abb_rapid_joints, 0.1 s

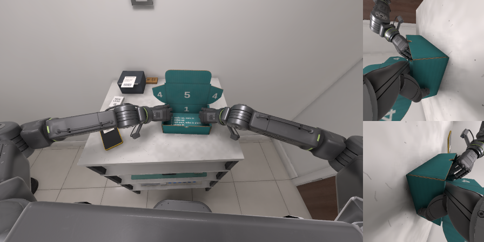R joints 58 50 -80 119 39 -44 -30, 505 -95 869, 70 -10 -71, -1 99 -16, 4, tips 10 31 104, 16 48 103, 4 47 105, -10 47 101, -23 47 91. L joints 61 57 -84 122 32 -31 -17, 495 98 886, 72 -2 -70, -1 100 -4, 3, tips 11 -30 103, 17 -45 103, 7 -46 105, -11 -47 102, -23 -48 91. Torso joints 695. Base. Camera 122 4 1356, 59 3 -81, 6 -100 0
T_ROB_R: MoveAbsJ [58.1,50.4,-79.5,119.1,39.0,-44.4,-30.0], vmax, fine, tool0;
T_ROB_R: g_MoveTo 3.7;
T_ROB_R: Set_thumb [9.7,31.5,103.7];
T_ROB_R: Set_index [15.9,48.3,102.8];
T_ROB_R: Set_middle [3.9,47.3,104.5];
T_ROB_R: Set_ring [-10.0,46.9,100.6];
T_ROB_R: Set_little [-23.3,47.0,90.9];
T_ROB_L: MoveAbsJ [60.7,56.9,-84.5,122.5,32.5,-30.6,-16.8], vmax, fine, tool0;
T_ROB_L: g_MoveTo 3.3;
T_ROB_L: Set_thumb [10.9,-29.6,102.8];
T_ROB_L: Set_index [17.0,-45.3,103.3];
T_ROB_L: Set_middle [6.8,-45.6,105.2];
T_ROB_L: Set_ring [-10.7,-46.8,101.6];
T_ROB_L: Set_little [-23.2,-47.6,91.2];
Set_torso [695.1];
Set_base [0.0,0.0,0.0];

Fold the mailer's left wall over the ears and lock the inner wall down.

T_ROB_R: MoveAbsJ [57.0,50.0,-79.8,118.4,36.8,-43.7,-29.7], vmax, fine, tool0;
T_ROB_R: g_MoveTo 0.0;
T_ROB_R: Set_thumb [17.0,63.0,85.6];
T_ROB_R: Set_index [16.4,38.0,98.4];
T_ROB_R: Set_middle [3.8,38.5,100.0];
T_ROB_R: Set_ring [-9.9,45.7,100.1];
T_ROB_L: MoveAbsJ [62.5,54.6,-86.4,121.9,33.2,-36.4,-18.9], vmax, fine, tool0;
T_ROB_L: g_MoveTo 0.0;
T_ROB_L: Set_thumb [18.7,-58.4,87.4];
T_ROB_L: Set_index [17.0,-36.0,98.7];
T_ROB_L: Set_middle [4.2,-33.1,98.6];
T_ROB_L: Set_ring [-10.2,-42.7,100.0];
T_ROB_L: Set_little [-22.4,-47.0,91.0];
Set_torso [693.6];
